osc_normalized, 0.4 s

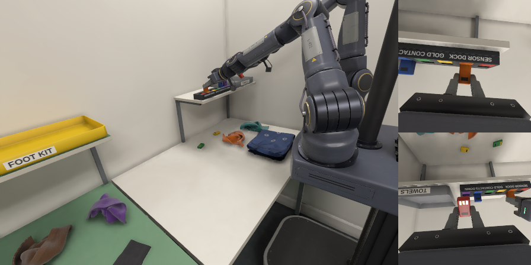R 580 -195 429, 82 6 -57, -7 100 1, 27. L 673 3 386, 88 1 -47, -1 100 1, 27. Base. Camera -5 784 563, 65 -65 -41, -73 -67 -9

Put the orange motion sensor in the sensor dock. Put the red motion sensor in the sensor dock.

[0.000, 0.000, 0.000, 0.000, 0.000, 0.000, 1.00, 0.000, 0.000, -0.062, 0.000, 0.000, 0.000, 0.99, 0.000, 0.000, 0.000]
